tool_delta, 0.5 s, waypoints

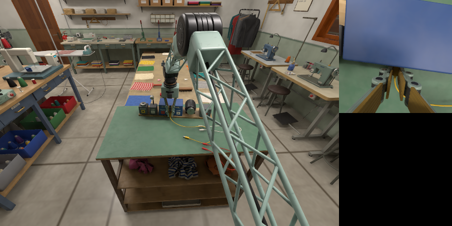R 6 670 901, 0 100 -1, 100 0 -8, 14. Base. Camera 733, 0 59 80, 100 0 0

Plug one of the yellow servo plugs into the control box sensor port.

R516500499500501500486 B500500500
